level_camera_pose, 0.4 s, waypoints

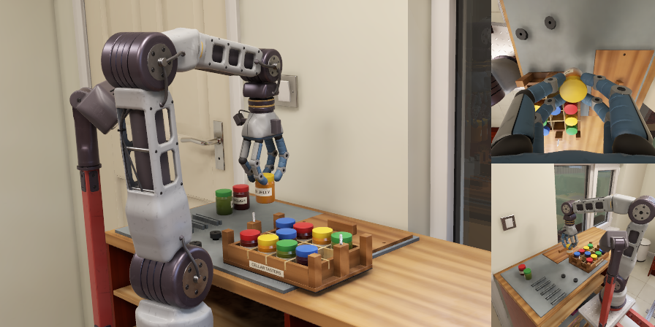R 23 429 1765, 0 100 1, 73 -1 69, 21, tips 19 -18 146, 18 19 146, -18 20 147, -18 -20 146. Base. Camera 601, -1 22 98, 100 5 0
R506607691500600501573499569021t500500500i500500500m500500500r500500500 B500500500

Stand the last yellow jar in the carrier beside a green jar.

R524607658500600500573500569006t499513495i500481493m500479492r500519493
